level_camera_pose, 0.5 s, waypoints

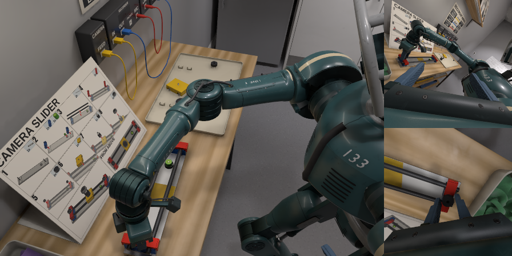R -121 729 354, -2 100 1, 34 1 -94, 34. L 150 485 177, -33 13 94, 84 -42 35, 110. Base. Camera 792, 0 71 70, 100 0 0
R470682339498600501534501406034 L538621294467513594584458535110 B500500500

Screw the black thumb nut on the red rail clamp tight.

R470682339498600501534501406000
